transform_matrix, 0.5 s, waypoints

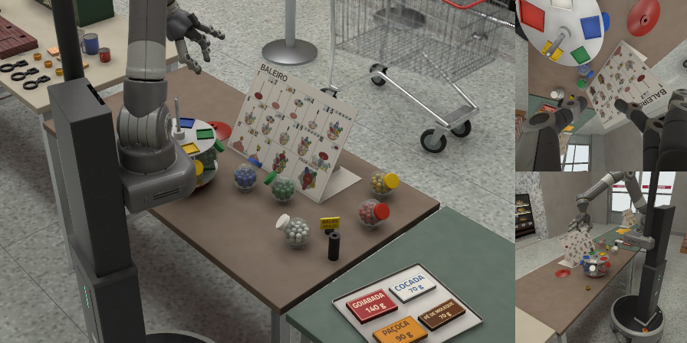R 394 395 395, 36 -30 -88, 75 66 8, 47, tips 0 -36 175, 30 121 161, 0 34 178, -30 125 157. Base. Camera -462 -1586 1493, 38 72 -58, 88 -47 -1
matrix: -0.564 0.745 0.356 0.394 0.686 0.662 -0.300 0.395 -0.460 0.075 -0.885 0.395; gripper: 0.047; thumb: 0.000 -0.036 0.175; index: 0.030 0.121 0.161; middle: 0.000 0.034 0.178; ring: -0.030 0.125 0.157
base: 0.000 0.000 0.000

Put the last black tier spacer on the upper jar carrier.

matrix: -0.552 0.757 0.350 0.397 0.696 0.649 -0.307 0.376 -0.460 0.074 -0.885 0.387; gripper: 0.040; thumb: 0.000 -0.034 0.175; index: 0.030 0.124 0.157; middle: 0.000 0.031 0.177; ring: -0.030 0.124 0.158
base: 0.000 0.000 -0.001
